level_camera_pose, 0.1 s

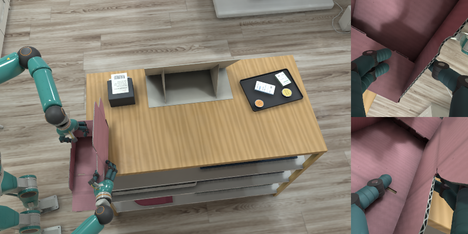R -299 1351 468, -18 38 91, 79 -49 36, 53, tips 0 -35 145, 12 34 147, -12 35 146. L -423 1318 604, 8 99 8, -85 11 -52, 51, tips 0 32 145, 12 -34 145, -12 -38 144. Base. Camera 2203, 1 88 47, 100 -1 0
R425838367482538591579451536053t500500500i500500500m500500500 L394830401508599508415511448051t500500500i500500500m500500500 B500500500

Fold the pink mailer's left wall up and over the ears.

R426840367483538591579450536057t500493501i500496500 L395831400507599507415510448049t500497500m500498502
